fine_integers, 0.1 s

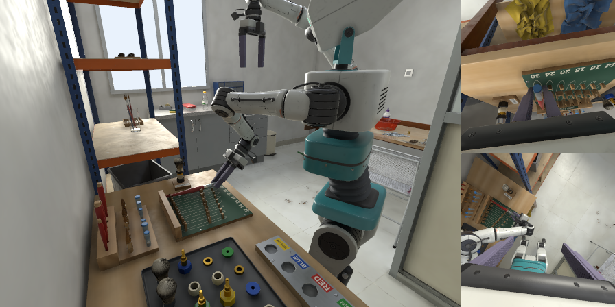R 440 -28 1338, 0 0 -100, 0 -100 0, 128. L 482 194 839, 29 64 -71, -91 41 0, 25. Base. Camera -148 869 1316, 59 -73 -34, -78 -62 -2
43979,-2751,133788,-31408,0,-6,12800,48225,19445,83876,-13177,20399,5470,2469,0,0,0

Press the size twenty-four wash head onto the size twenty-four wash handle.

43962,-2773,133776,-31409,0,-7,12800,48562,20180,86231,-13469,20257,5409,2469,1,0,-4
